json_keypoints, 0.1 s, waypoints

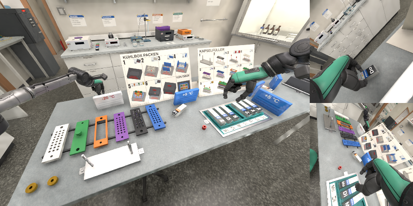R 515 -304 1046, 0 1 -100, 40 92 1, 17, tips 15 24 124, 15 70 126, 6 43 74, -10 40 66, -21 39 59. L 683 373 911, 0 -1 -100, -99 -13 0, 13, tips 15 -26 125, 15 -65 126, 7 -44 74, -10 -40 66, -21 -39 59. Base. Head 3 36. Camera 127 4 1341, 75 4 -66, 5 -100 0
{"right": {"points": [515.3, -304.7, 1165.9, 507.3, -320.9, 1045.8, 522.2, -286.6, 1046.0], "thumb": [14.8, 24.1, 123.9], "index": [14.7, 69.8, 125.9], "middle": [6.2, 43.1, 74.0], "ring": [-9.9, 40.0, 65.7], "little": [-21.5, 39.3, 59.3]}, "left": {"points": [683.0, 374.2, 1031.2, 666.5, 370.9, 911.3, 699.3, 375.2, 911.2], "thumb": [14.6, -26.4, 125.0], "index": [14.9, -65.2, 125.8], "middle": [6.5, -43.7, 74.3], "ring": [-10.0, -40.2, 66.0], "little": [-21.2, -39.0, 59.4]}, "base": [0.0, 0.0, 0.000], "head": [0.051, 0.627]}

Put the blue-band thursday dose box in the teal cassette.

{"right": {"points": [515.1, -304.5, 1165.9, 507.3, -320.4, 1045.8, 521.9, -286.7, 1046.0], "thumb": [14.9, 23.9, 123.9], "index": [14.5, 69.3, 125.8], "middle": [5.9, 43.7, 73.5], "ring": [-10.0, 40.1, 65.8], "little": [-21.4, 39.6, 59.4]}, "left": {"points": [683.2, 374.1, 1031.5, 673.0, 371.5, 911.5, 692.8, 374.2, 911.4], "thumb": [15.1, -32.0, 123.5], "index": [15.4, -61.0, 124.3], "middle": [6.5, -43.7, 73.3], "ring": [-10.0, -40.3, 66.2], "little": [-20.9, -39.0, 59.4]}, "base": [0.0, 0.3, 0.000], "head": [0.047, 0.626]}
